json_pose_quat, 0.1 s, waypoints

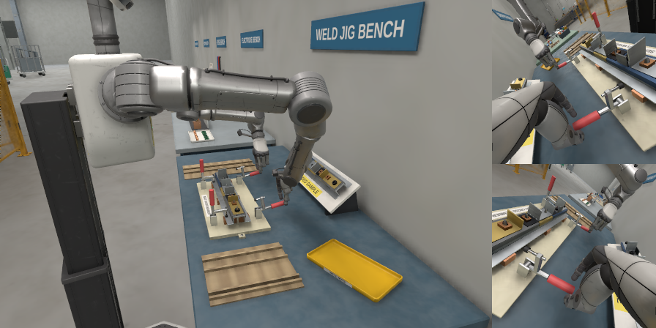R 596 -35 76, 0 0 -100, 21 98 0, 18, tips 15 27 134, 17 75 135, 7 47 80, -11 44 71. L 664 294 74, 0 0 -100, 21 98 0, 18, tips 15 -27 134, 16 -74 136, 7 -47 80, -11 -43 72. Base. Camera 2 -968 649, 40 85 -36, 90 -43 -3
{"right": {"position": [0.596, -0.035, 0.076], "rotation": [0.000, 0.105, 0.994, -0.002], "gripper": 0.018, "thumb": [0.015, 0.027, 0.134], "index": [0.017, 0.075, 0.135], "middle": [0.007, 0.047, 0.080], "ring": [-0.011, 0.044, 0.071]}, "left": {"position": [0.664, 0.294, 0.074], "rotation": [0.001, -0.103, -0.995, -0.001], "gripper": 0.018, "thumb": [0.015, -0.027, 0.134], "index": [0.016, -0.074, 0.136], "middle": [0.007, -0.047, 0.080], "ring": [-0.011, -0.043, 0.072]}, "base": [0.000, 0.000, 0.000]}

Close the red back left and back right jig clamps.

{"right": {"position": [0.597, -0.035, 0.055], "rotation": [-0.002, 0.103, 0.995, 0.004], "gripper": 0.017, "index": [0.016, 0.074, 0.135]}, "left": {"position": [0.665, 0.293, 0.054], "rotation": [-0.001, -0.106, -0.994, -0.001], "thumb": [0.014, -0.027, 0.134]}}
